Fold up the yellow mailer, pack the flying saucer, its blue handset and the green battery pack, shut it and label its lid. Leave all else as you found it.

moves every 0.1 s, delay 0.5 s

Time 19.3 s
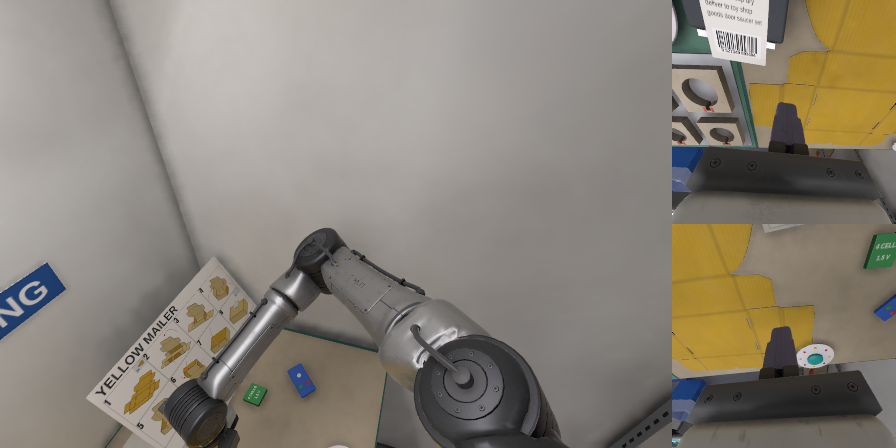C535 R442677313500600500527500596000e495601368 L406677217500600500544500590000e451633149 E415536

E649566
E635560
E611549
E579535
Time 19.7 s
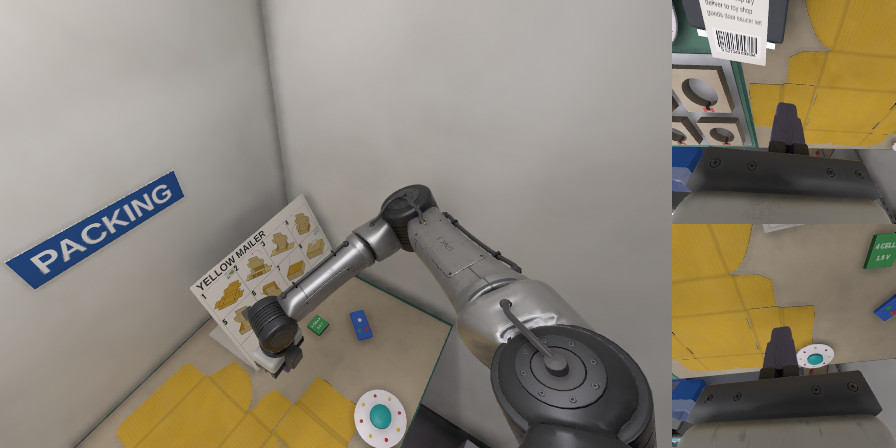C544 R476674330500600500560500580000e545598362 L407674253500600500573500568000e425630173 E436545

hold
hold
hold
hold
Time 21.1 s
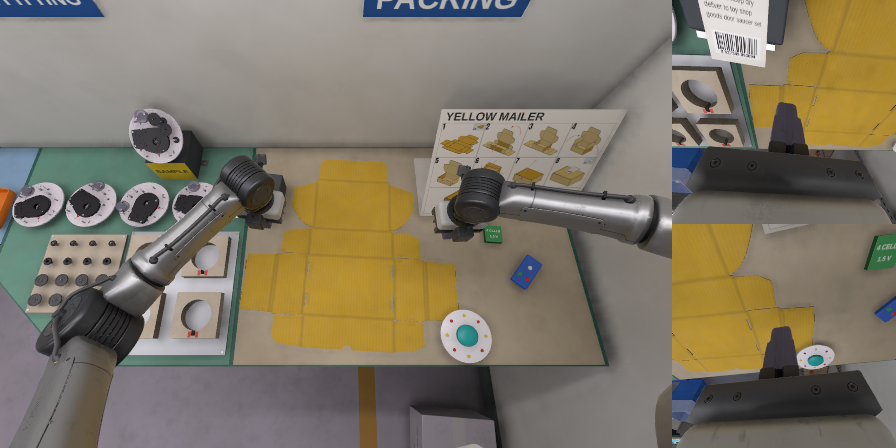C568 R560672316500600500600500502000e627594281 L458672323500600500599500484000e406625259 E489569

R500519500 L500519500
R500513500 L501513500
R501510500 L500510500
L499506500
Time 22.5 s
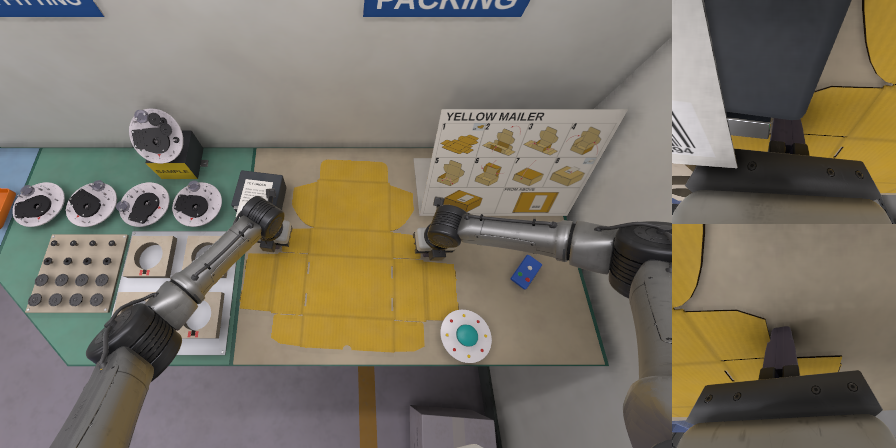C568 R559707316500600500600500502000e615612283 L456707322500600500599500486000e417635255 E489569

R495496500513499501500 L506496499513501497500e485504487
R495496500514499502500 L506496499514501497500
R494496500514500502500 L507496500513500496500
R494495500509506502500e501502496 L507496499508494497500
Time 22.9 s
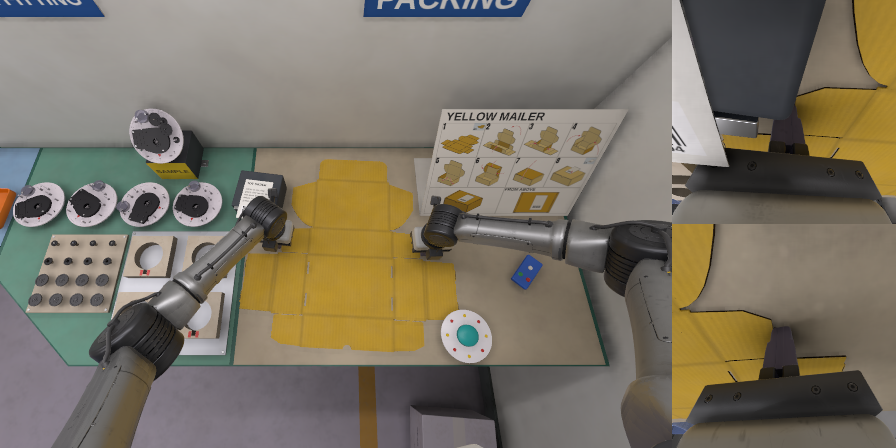C568 R557707317501600502600499503000e614612283 L457707322499600502599501486000e417635255 E489569

R493494500503511502500 L507495500504489498500
R493491502501508501500 L508492500501492499500
R493489501 L508489500
R492488501 L509487500499500499500
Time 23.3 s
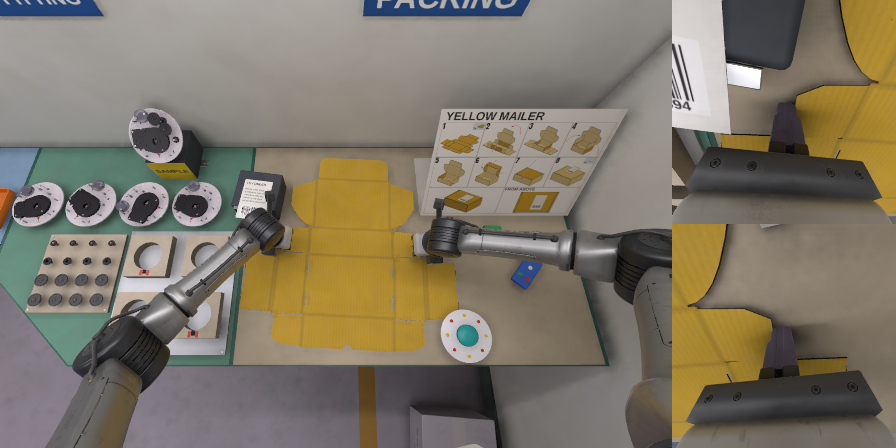C568 R557706317501598520600498502000e617613280 L458705322501598520599502487000e411636250 E489569

R491489500499500502500 L510489500498501498500
R493493500 L512490499496502492500
R495497500499500501500 L514491499493503485500
L517492498491504480500
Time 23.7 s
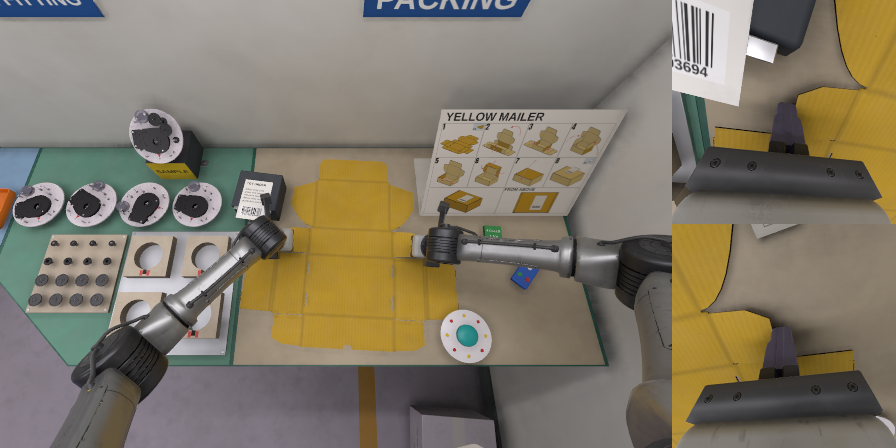C568 R557704317504596527600499491000e617614278 L459704322500596528600501498000e411638247 E489569

L520493498489505477500
L522494497488505480500
L521492498488504486500
L523493498491502495500
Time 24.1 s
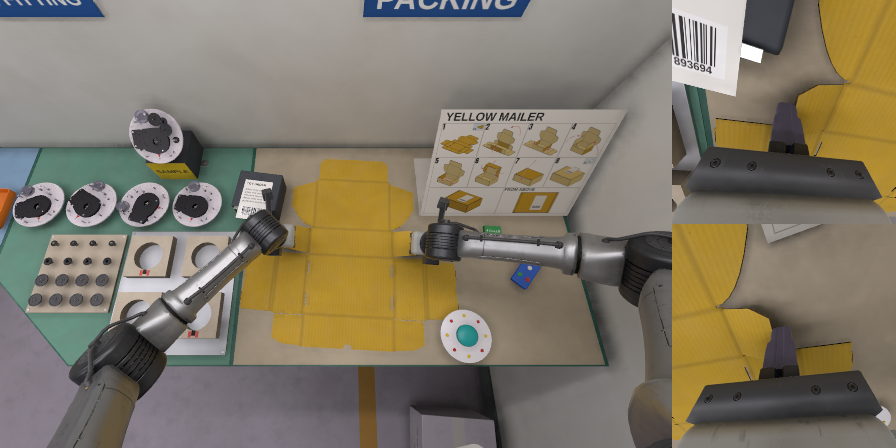C568 R555699317503597526600499491000e618612279 L461698322507597523600494496000e410637248 E489569

L526496499495500502500
L528502498498500506500
L528507498499500508500
L525512499500500507500
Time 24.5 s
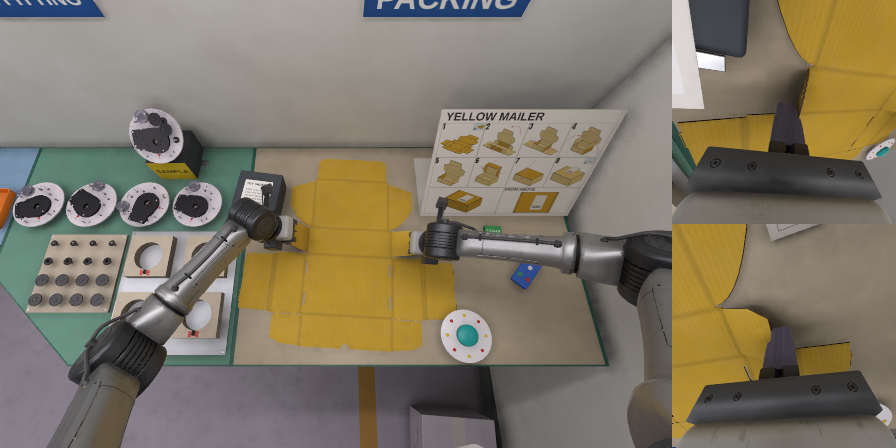C568 R554699317503597525600500491000e618612279 L468695322533594508594467493000e411637249 E489569

L522517499501500505500
L515519499501500504500
R499500500500500501500 L510519499500500503500
R495497501498498507500 L505514500500500502500
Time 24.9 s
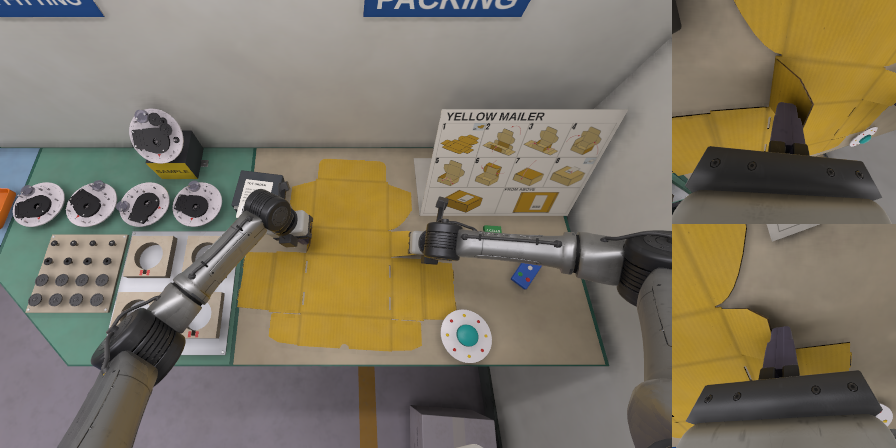C568 R554699317503597526600500491000e618612279 L481695321532595498594468494000e422636255 E489569

R491493501495497514500 L502509500500500502500
R487491501492496520500
R484492500491494523500
R481492500491495521500 L501503499500500500500
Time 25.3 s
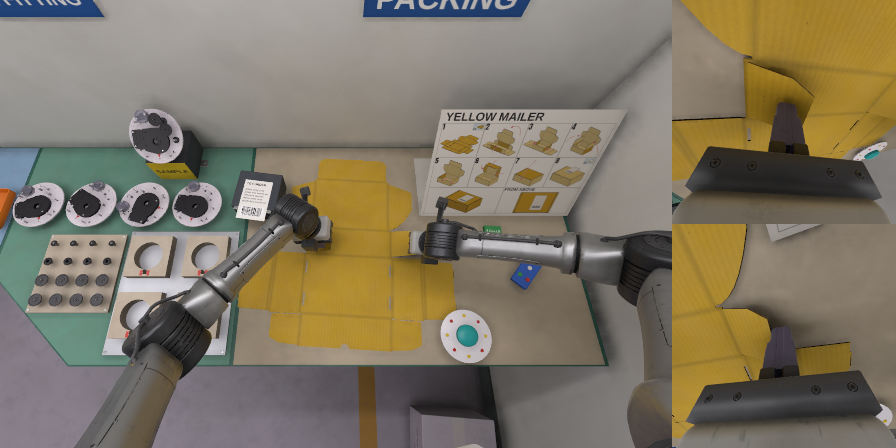C568 R554699317503597526600500491000e617612279 L488701320526597499596474494000e429637257 E489569

R479492500490497514500e496494510
R477494501492498506500e488499514
R474497501494499499500e482504515
R473502500496500494500
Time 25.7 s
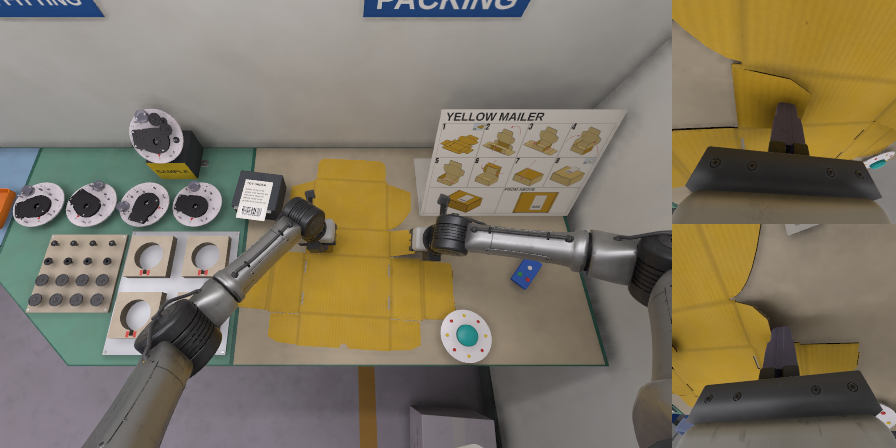C568 R551697317484597519598517494000e621609278 L490705320523597499597477494000e432638257 E489569

R472507500498500492500
R475514500500500493500
R479518500500500494500
R486520500500500496500
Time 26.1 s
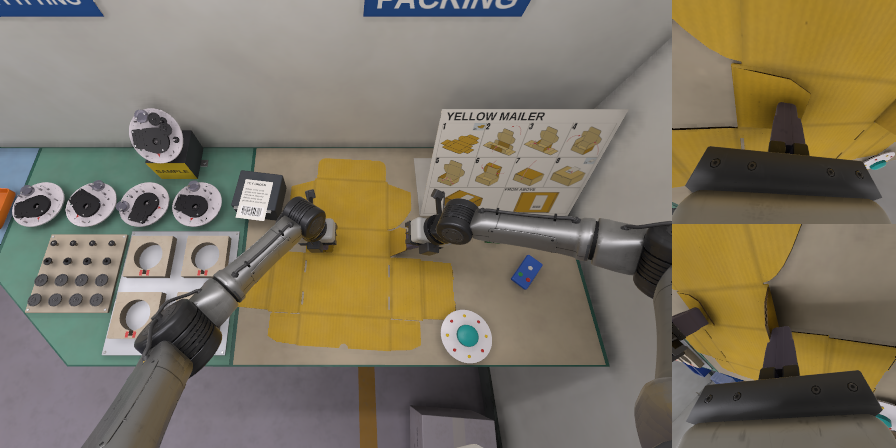C568 R541693318463593504593537496000e617608283 L490704320522597499597478494000e433637257 E489569

R491519500500500497500
R496514499500500497500
R499507499 L499500499
R505491499 L495488499500500499500e488496501
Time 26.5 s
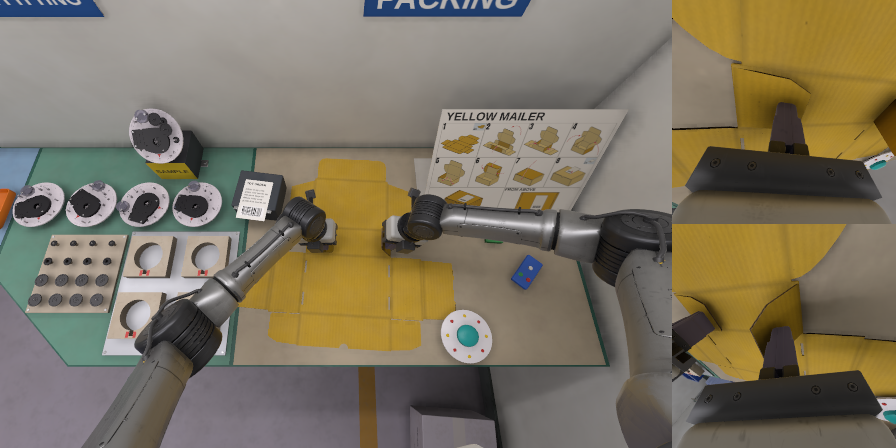C568 R530696318471596502596529495000e608612288 L490704320522597499597478494000e433638257 E489569

R511475499 L490475499e479494501
R517468500500500498500 L483468501500500501500
R522468500499500495500 L477469502500500505500
R529472499499500493500e522477500 L470473502500500508500
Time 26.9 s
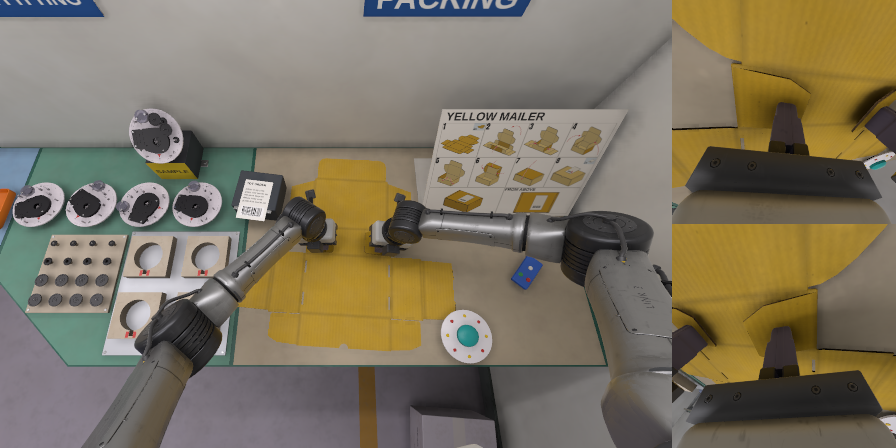C568 R525704318477597502597524495000e600617289 L490704320522597499597478494000e433637257 E489569

R534478495499500492500e523478497 L466478499500500508500
R534488478500500493500e525485489 L465488482500500507500
R529498460500500494500e525492482 L467498463500500505500
R524506449499499496500e522498479 L470506451500500504500
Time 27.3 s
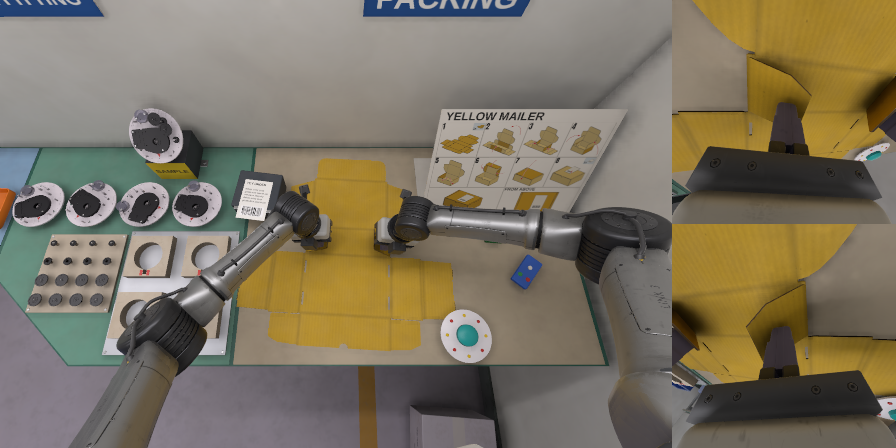C568 R530696318478598502597522495000e606612289 L486695320522597499597478494000e425636258 E489569

R520510449499499496500e518502480 L474510451500501504500
R515515450500498497500e513507482 L480515452500503504500
R510519449500497497500 L485519450500503503500
R508521447499496497500 L487521448500503503500
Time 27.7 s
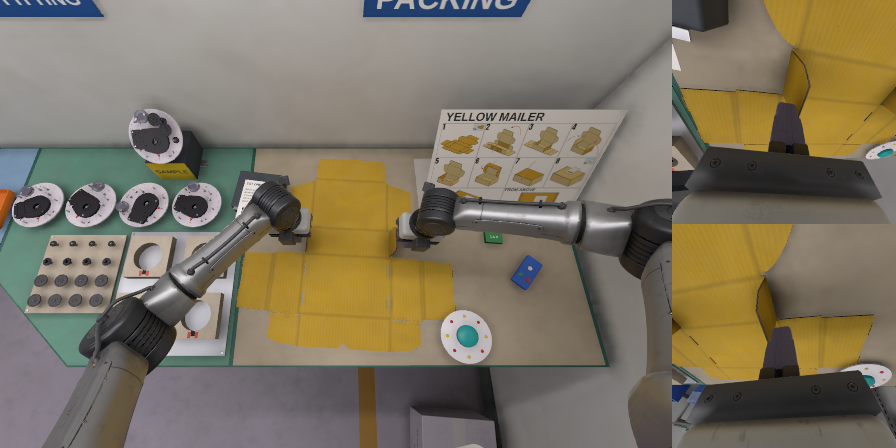C567 R543686314489599501599511494000e616603286 L472686318512599500599489494000e413632256 E489569

R507521448499497497500 L487521449499503503500
R507520450500497497500 L487521451500504502500
R507519453500497498500e500515485 L488520454500504502500
R504512470500498499500e499508492 L493512471
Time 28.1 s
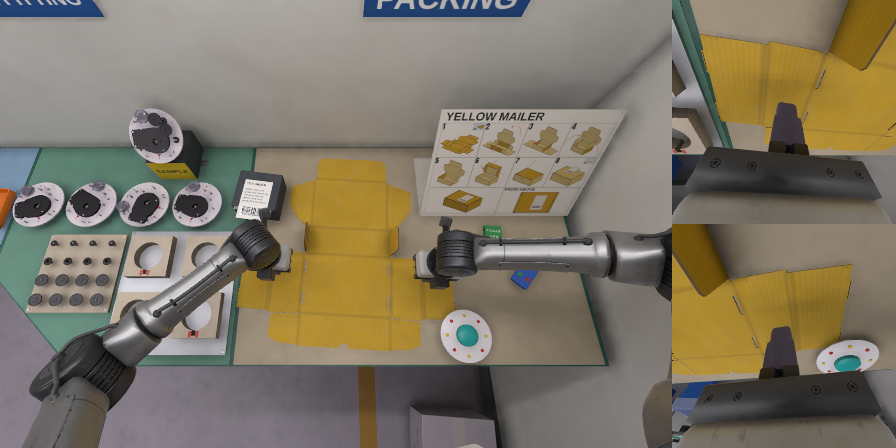C568 R552690293494600501600506496000e624604278 L460690298505600500600495492000e399635241 E489569

R502504491 L498504491
hold
hold
R495507501 L496507502
